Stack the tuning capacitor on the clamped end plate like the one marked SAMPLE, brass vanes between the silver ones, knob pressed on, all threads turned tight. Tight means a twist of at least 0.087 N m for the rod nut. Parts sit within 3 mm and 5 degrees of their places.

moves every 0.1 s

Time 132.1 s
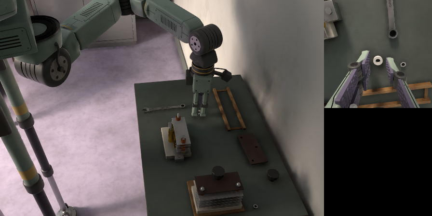C543 R528682443500600500506500600029e468622511

R500504500
R500501500
hold
R500500500500500500483
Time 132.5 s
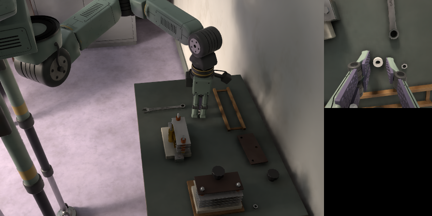C543 R528683443500600500506500600029e468622511

hold
hold
hold
hold
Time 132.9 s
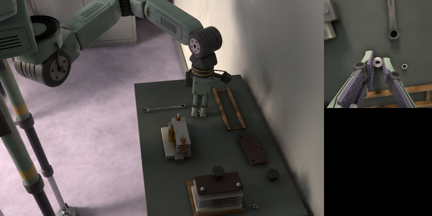C543 R528683443500600500506500600016e469622511

hold
hold
hold
R500488500
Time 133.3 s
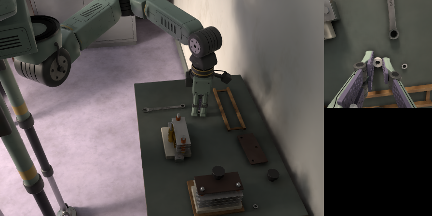C543 R528683443500600500506500600015e469622511

R500473499
R497457496
R492451490
R482457476
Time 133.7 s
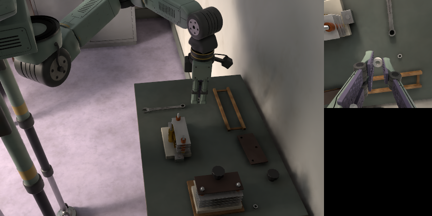C543 R526666440501600500506500600015e468614510

R472467463
R465479454e514485485
R464486452
R466493455
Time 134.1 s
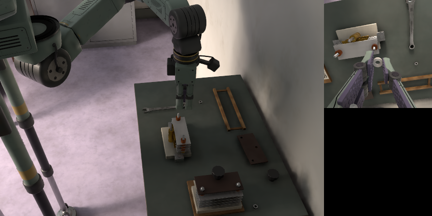C543 R513657422501600501506499600015e473607504

R470498461
R478505471
R487510482
R494509492
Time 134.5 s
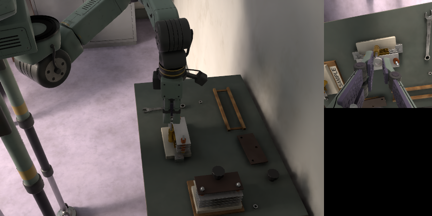C543 R505659411500600500506500600015e478603498

R498505498
hold
hold
hold
R500501500
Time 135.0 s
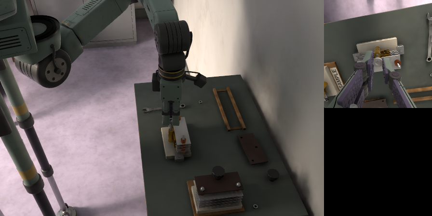C543 R504660411500600500506500600015e479604498

R500502499
R500503499
R500504499
R500506500
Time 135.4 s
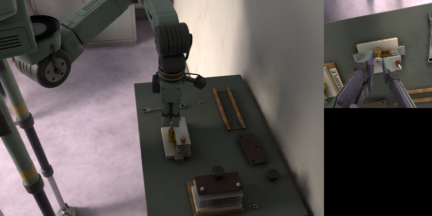C543 R504662411500600500506500600015e479604498

R499506500
R500506500
R500506500
R500507500
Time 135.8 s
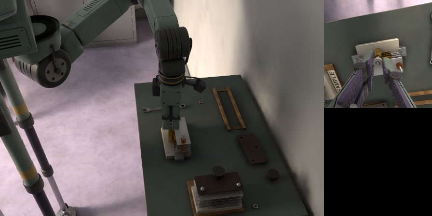C543 R504664411500600500506500600015e479605498

R500506500
R500506500
R500506500
R500506500
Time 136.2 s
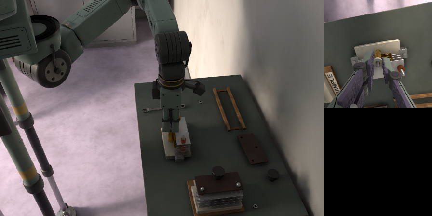C543 R504667411500600500506500600015e480606498

R500506500
R500505500
hold
hold
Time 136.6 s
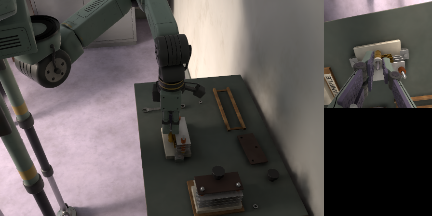C543 R504668411500600500506500600015e480607498

hold
R500500500500500500510
R500500500500500500509
hold
hold
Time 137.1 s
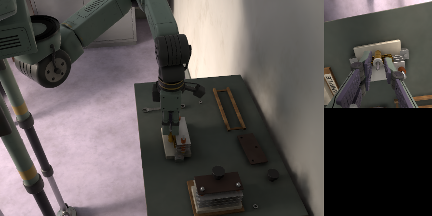C543 R504668411500600500506500600025e480607498

hold
hold
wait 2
R501488500
R505477499
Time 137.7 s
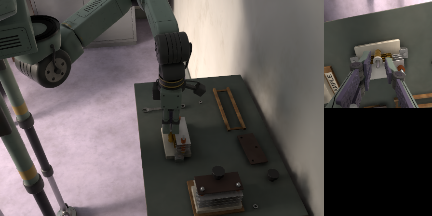C543 R505665411500600500506500600025e480606498

R520474497500498500500
R537481495500495501540
R550496493500494500540e518503481
R555511492500493500540
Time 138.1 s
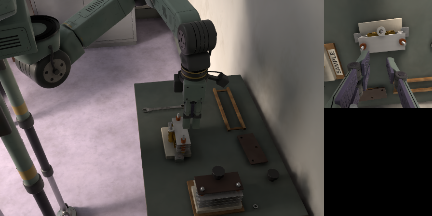C543 R520660409500600500500500600034e483604493

R556520492500493500540
R557520492500493499540
R557521491500493499540
R556520491500493499540
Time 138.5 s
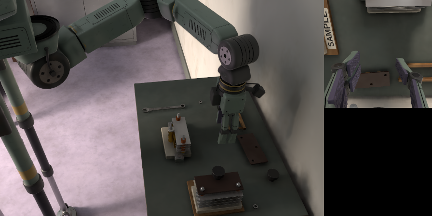C543 R543668406499600500489500599069e493609483

R552519492500493498540
R544517494500494498540
R532514496500496498538
R522512497500497499500
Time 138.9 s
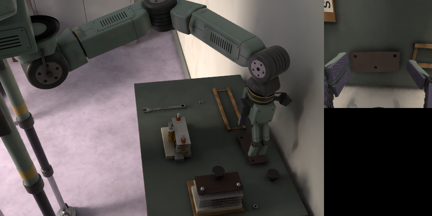C543 R559674404499600500482500598104e499614472

R512508498
hold
hold
hold
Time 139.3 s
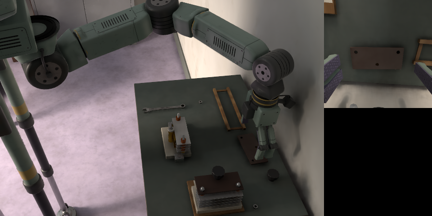C543 R561676403500600500481500598120e501615470

hold
R500510499
R500519498
R500523498
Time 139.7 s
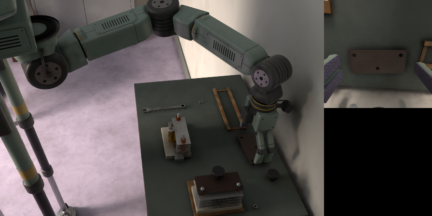C543 R561681403500600500481500598120e501617470

R500517499500500500483
R500510500
R500504500
hold
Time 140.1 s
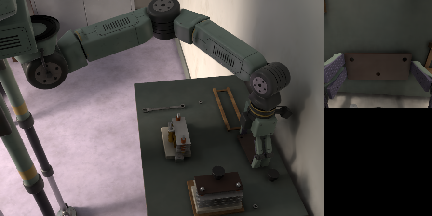C543 R561684403500600500481500598108e501619470

R500501500
hold
hold
hold
hold
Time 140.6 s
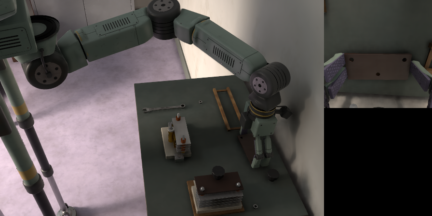C543 R561684403500600500481500598107e501619470

R498489501499504500500
R494477501499510500500
R487470503500523499500
R479472503500535500500
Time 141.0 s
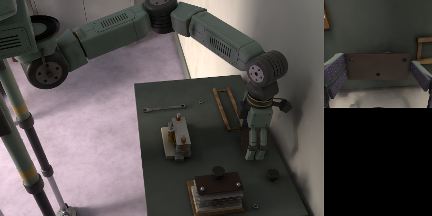C543 R558675404501600500504500600107e500616473

R476479504500541500500
R476484504500543501500
R476488505501543501500
R475490504500543501500e494503513
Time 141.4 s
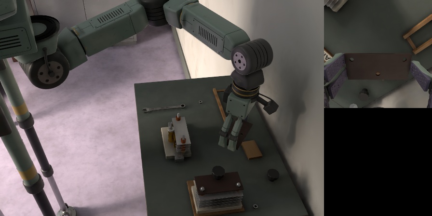C543 R547669405500600500561500579107e496613479

R475490504500544500500e493505515
R476491504500543500500
R475491504500544501500
R474491504500545501500
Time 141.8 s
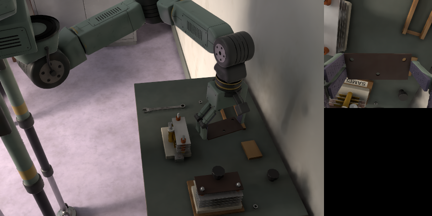C543 R537665407500600499596500529107e493615484

R475491505500544501500
R476491505500543500500
R475490504501544500500
R475490504501544500500e491490509
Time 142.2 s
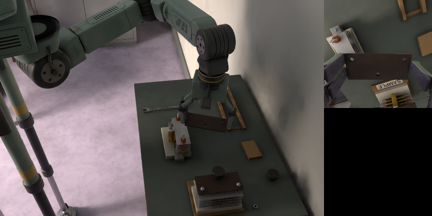C543 R527661408500600500594500467107e490616489

R475491504500544501500e490489509
R476491505500543501500e491493509
R475492504500544501500e490490509
R476494504500543501500e491493509
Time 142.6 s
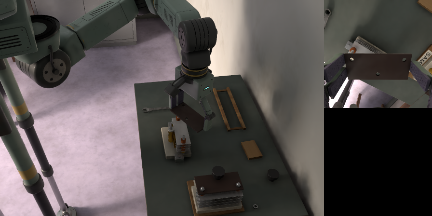C543 R517658410500600500557500418107e486611493

R476500504500541500500
R479507504500538500500e494506508
R485513503500528500500e493498506
R491515501501515501500e496497504
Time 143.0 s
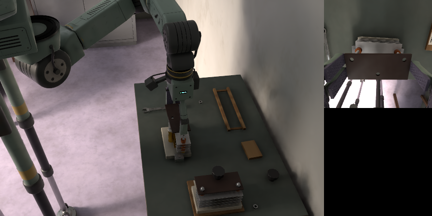C543 R509661411500600500515500401107e483612497

R496512500500506501500e499501502
R499507500
hold
hold
hold
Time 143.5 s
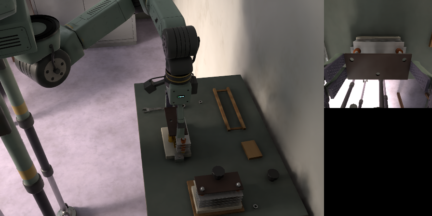C543 R509663411500600500511500401107e482612497

hold
R500501500
R500503500
R500505500
R500506500
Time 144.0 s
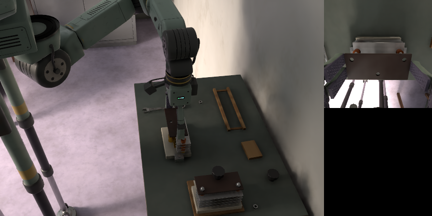C543 R509665411500600500512500401107e482613497

R500506500
R500506500
R500506500
R500505500
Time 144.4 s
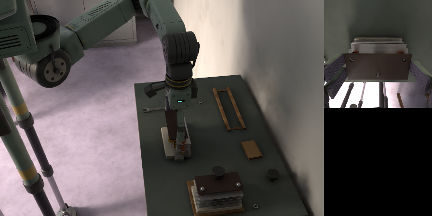C543 R509667411500600500512500401107e483614498

R500505500
R500506500
R500506500
R500506500
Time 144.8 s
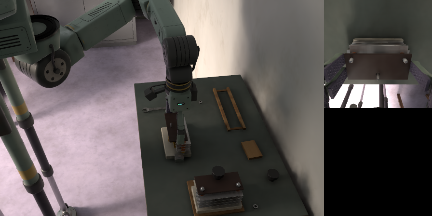C543 R509670411500600500512500401107e483615498

hold
hold
hold
R500500500500500500510
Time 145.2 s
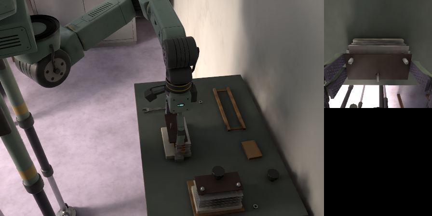C543 R509670411500600500512500401107e483615498

R500500500500500500509
hold
hold
hold
hold
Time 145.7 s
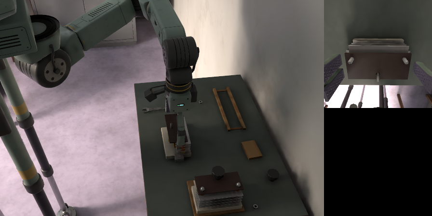C543 R509670411500600500511500401116e483615498

R501487502500499500500
R503474506500495500500
R511473521500484500500
R519485536500471500460
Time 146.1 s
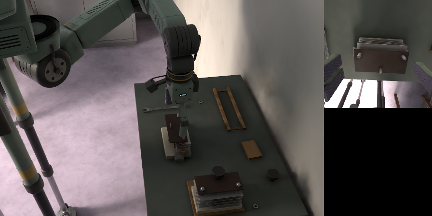C543 R510663415500600500521500402116e480612499

R526501549500462500460
R528514553500458500460
R529521554500457500460
R528521553501458500460
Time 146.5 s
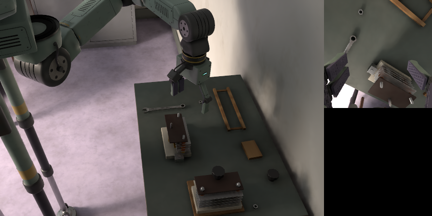C543 R521666436499600499570500429098e469612509

R525519547501463500460
R520516538501470499460
R515513528501478499460
R510510519500485499460
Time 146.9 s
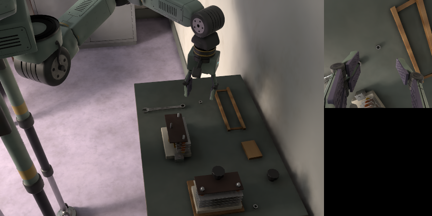C543 R529673452499600500594501466061e463614513

R505506509500493500460
hold
hold
hold
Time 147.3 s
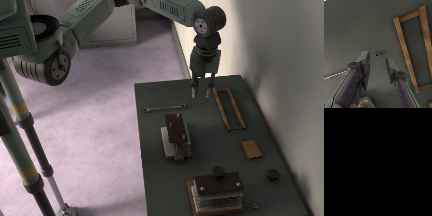C543 R531675454499600500596501473025e463615513

hold
hold
R500510500
R499519501
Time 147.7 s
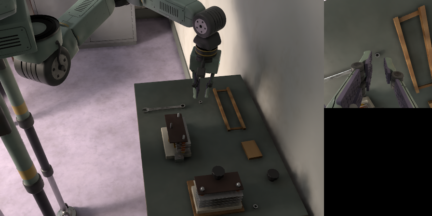C543 R531676454499600500596501472022e463615514

R499522501
R500517501
R500510500
hold
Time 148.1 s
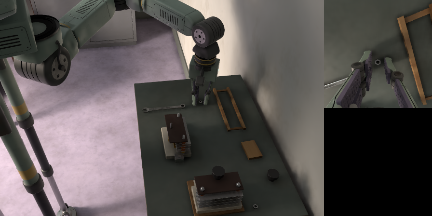C543 R530683455499600500596501472021e463619514

R500501500
hold
R500500500500500499485
hold
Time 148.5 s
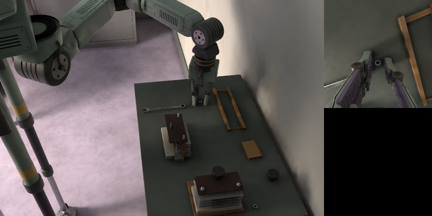C543 R530683455500600500596500472021e463619514

hold
hold
hold
hold
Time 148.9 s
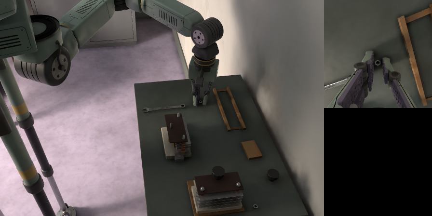C543 R530683455500600500596500472011e462619514

hold
hold
hold
hold
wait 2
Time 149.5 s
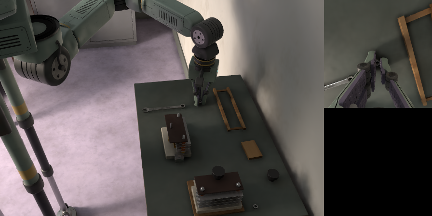C543 R530683455500600500596500472007e462619514

R499488498500494500500
R497476496500487501500
R494471491500473500500
R492476488500462500500
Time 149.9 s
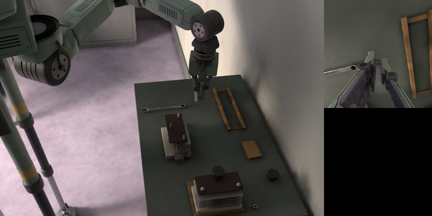C543 R529676453500600500600500491007e462614514

R491482486500455500500
R491486485500454501500
R490489485500454500500
R490492485500454500500
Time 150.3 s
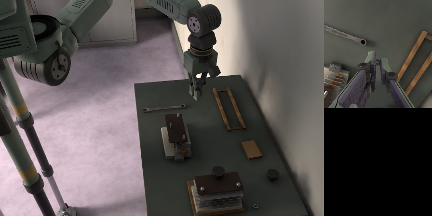C543 R526669447500600500585500552007e462605511

R490493486499454500500e501495497
R491493486499454500500e502499498
R491493485500454500500e504499497
R491492485500453500500e505498496
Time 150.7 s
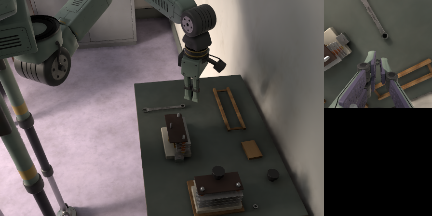C543 R522667441500600500537500593007e463603510

R490493485500453501500e505500497
R490493486499454501500e506503497
R491493485500453500500e504496496
R491493485500454500500e506499496
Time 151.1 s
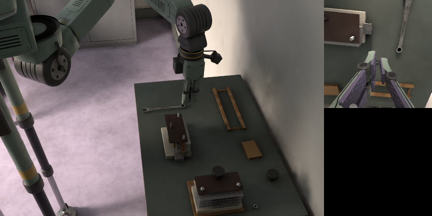C543 R518664435500600500472500596007e465602508

R490492485500454500500e506497494
R491493486500454501500e507503497
R491493485500453500500e506498495
R490494485500453500500e508503496
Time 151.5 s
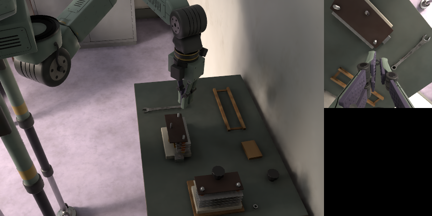C543 R514661429500600500419500559007e467602506

R490497485500455500500e506496494
R491500486500457501500e503489493
R493504489500466501500e501486493
R495507492500475500500e500491496
